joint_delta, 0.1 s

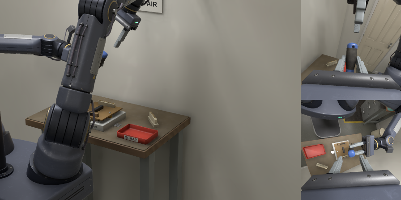R joints -32 30 -26 61 23 100 17, 477 -64 327, -17 47 -87, 12 88 45, 54. L joints 45 57 74 102 9 39 -74, 465 -7 233, 1 -99 -15, -97 -4 23, 33. Torso joints 490. Base. Camera -914 -1062 769, 80 48 -37, 52 -86 0

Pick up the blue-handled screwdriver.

R493496502532497472497500 L489520508490498520485468 B500500500
